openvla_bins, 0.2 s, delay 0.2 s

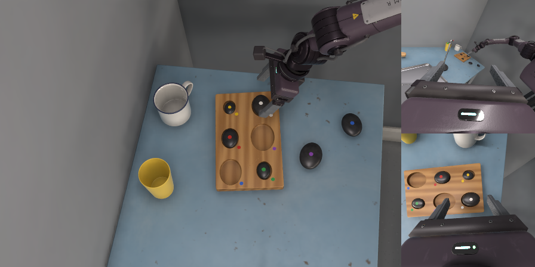R 152 -93 1270, -37 40 84, 1 -90 44, 90. L 341 523 675, -38 -77 50, 81 -55 -23, 110. Camera 1196, -12 -43 -89

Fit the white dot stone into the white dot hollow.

135 126 110 128 128 128 255 128 128 128 128 128 128 255
